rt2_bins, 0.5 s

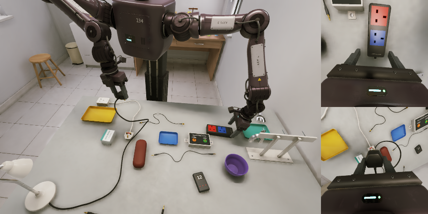R 390 57 275, -1 21 -98, 0 98 21, 49. L 158 615 56, 3 -20 -98, -97 -25 2, 84. Base. Camera 820 463 745, -65 -30 -70, -43 90 1

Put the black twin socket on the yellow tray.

0 128 128 128 128 128 128 164 123 127 106 130 125 128 84 128 128 128
